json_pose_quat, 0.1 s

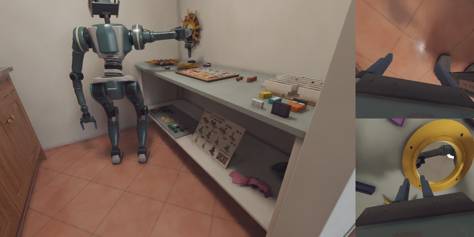R 290 -655 902, 1 0 -100, -94 35 -1, 29. L 96 375 295, -1 1 -100, 0 -100 -1, 110. Base. Camera -1474 -377 1084, 90 -7 -43, -9 -99 -3
{"right": {"position": [0.290, -0.655, 0.902], "rotation": [0.006, -0.570, 0.822, -0.002], "gripper": 0.029}, "left": {"position": [0.096, 0.375, 0.295], "rotation": [0.005, -1.000, -0.001, 0.004], "gripper": 0.110}, "base": [0.000, 0.000, 0.000]}

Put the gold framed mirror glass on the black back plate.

{"left": {"position": [0.095, 0.375, 0.295]}, "base": [-0.001, -0.002, -0.009]}
